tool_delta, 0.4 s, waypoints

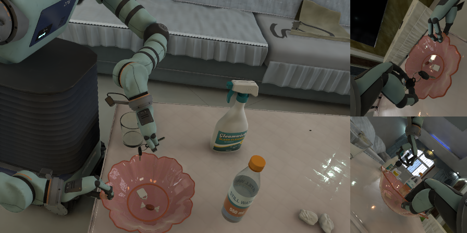R -108 621 377, 63 77 12, 75 -64 15, 0, tips 12 32 104, 16 42 105, 4 43 104. L -1 545 496, 28 96 8, -36 3 93, 10, tips 14 -23 90, 15 -54 91, 5 -38 53. Camera 1127, 8 65 75, 99 -11 0

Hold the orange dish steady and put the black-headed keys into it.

R500499500t501516493i500490496m500496498 L560448533505498526490t500496498i501506497m500500500
